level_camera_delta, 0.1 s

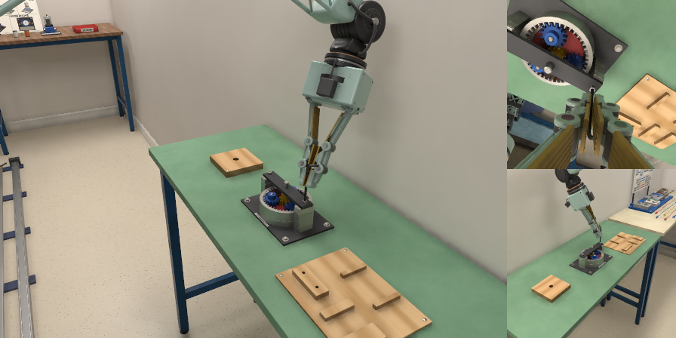R 123 438 779, -28 89 -37, 80 1 -59, 4. Base. Camera 575, 0 47 88, 100 0 0

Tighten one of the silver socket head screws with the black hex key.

R501501499501516498497 B500500500
